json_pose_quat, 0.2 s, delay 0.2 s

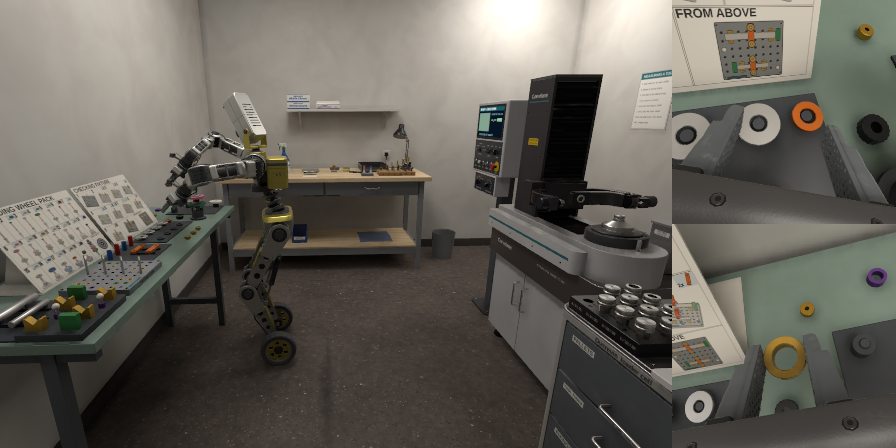R 530 -86 170, 68 -8 -73, -12 -99 -1, 33. L 499 94 66, 66 -37 -65, -49 -87 0, 66. Base. Camera -49 2057 501, -16 -95 -27, -99 17 0
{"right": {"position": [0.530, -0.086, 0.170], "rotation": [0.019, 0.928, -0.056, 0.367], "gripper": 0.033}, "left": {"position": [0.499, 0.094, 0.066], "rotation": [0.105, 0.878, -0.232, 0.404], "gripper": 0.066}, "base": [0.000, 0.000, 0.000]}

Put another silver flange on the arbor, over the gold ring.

{"right": {"position": [0.450, -0.063, 0.229], "rotation": [0.040, 0.924, -0.107, 0.364], "gripper": 0.000}, "left": {"position": [0.533, 0.099, 0.045], "rotation": [0.113, 0.871, -0.252, 0.406]}}
